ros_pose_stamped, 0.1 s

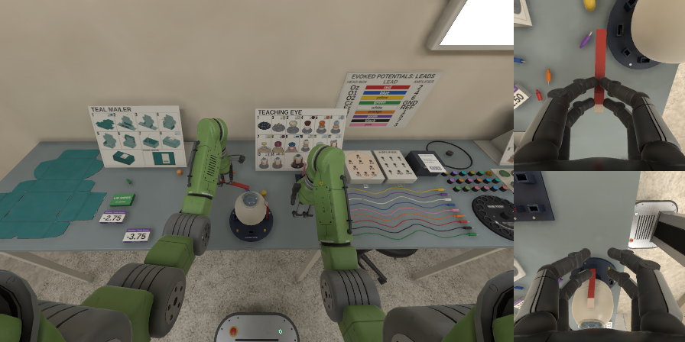R 476 -150 148, 0 13 -99, -100 -1 0, 24, tips 19 -20 147, 18 20 147, -18 20 147, -18 -20 147. L 609 125 135, 0 -5 -100, -100 4 -1, 0, tips 18 7 147, 18 -9 147, -18 -14 147, -18 13 146. Base. Head 0 50. Camera 112 0 789, 64 0 -77, 0 -100 0
right_pose: {position: {x: 0.4755, y: -0.1502, z: 0.1480}, orientation: {x: -0.708, y: 0.703, z: 0.043, w: 0.046}}
right_gripper: {position: 0.0237}
right_thumb: {thumb_x: 0.0186, thumb_y: -0.0199, thumb_z: 0.1469}
right_index: {index_x: 0.0184, index_y: 0.0199, index_z: 0.1471}
right_middle: {middle_x: -0.0184, middle_y: 0.0197, middle_z: 0.1467}
right_ring: {ring_x: -0.0184, ring_y: -0.0195, ring_z: 0.1465}
left_pose: {position: {x: 0.6089, y: 0.1254, z: 0.1350}, orientation: {x: 0.691, y: -0.722, z: 0.020, w: 0.018}}
left_gripper: {position: 0.0000}
left_thumb: {thumb_x: 0.0185, thumb_y: 0.0067, thumb_z: 0.1466}
left_index: {index_x: 0.0184, index_y: -0.0093, index_z: 0.1468}
left_middle: {middle_x: -0.0184, middle_y: -0.0139, middle_z: 0.1468}
left_ring: {ring_x: -0.0184, ring_y: 0.0134, ring_z: 0.1464}
base: {forward: 0.0000, left: 0.0000, turn_left: 0.000}
head: {pan: 0.001, tilt: 0.873}

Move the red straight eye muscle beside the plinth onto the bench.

right_pose: {position: {x: 0.4752, y: -0.1503, z: 0.1482}, orientation: {x: -0.708, y: 0.703, z: 0.043, w: 0.047}}
right_gripper: {position: 0.0238}
right_index: {index_x: 0.0184, index_y: 0.0198, index_z: 0.1471}
right_middle: {middle_x: -0.0184, middle_y: 0.0195, middle_z: 0.1467}
right_ring: {ring_x: -0.0184, ring_y: -0.0193, ring_z: 0.1468}
left_pose: {position: {x: 0.6076, y: 0.1542, z: 0.1321}, orientation: {x: 0.621, y: -0.782, z: -0.035, w: -0.044}}
left_thumb: {thumb_x: 0.0184, thumb_y: -0.0023, thumb_z: 0.1426}
left_index: {index_x: 0.0184, index_y: 0.0047, index_z: 0.1408}
left_middle: {middle_x: -0.0184, middle_y: 0.0011, middle_z: 0.1408}
left_ring: {ring_x: -0.0184, ring_y: -0.0005, ring_z: 0.1414}
head: {pan: -0.002, tilt: 0.873}
